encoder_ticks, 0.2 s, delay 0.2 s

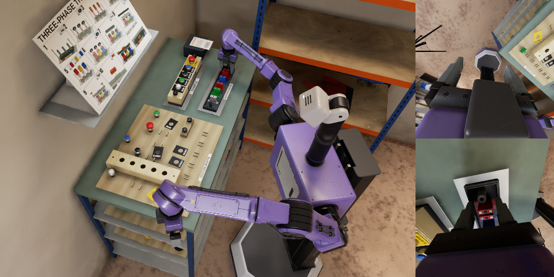R joints 125 117 79 68 -67 -128 -65, 175 -789 47, 0 0 -100, -87 49 0, 48. L joints 148 5 24 61 20 -111 55, 564 160 320, 0 0 -100, 0 -100 0, 94. Torso joints 725. Base. Camera 568 611 1397, -13 -58 -81, -98 18 3
3474,3381,2942,2816,1291,587,1310,48,3736,2103,2324,2740,2274,783,2670,94,725,0,0,2048

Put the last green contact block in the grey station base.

3449,3376,2981,2839,1331,540,1358,48,3736,2103,2324,2741,2273,783,2669,94,725,0,0,2048
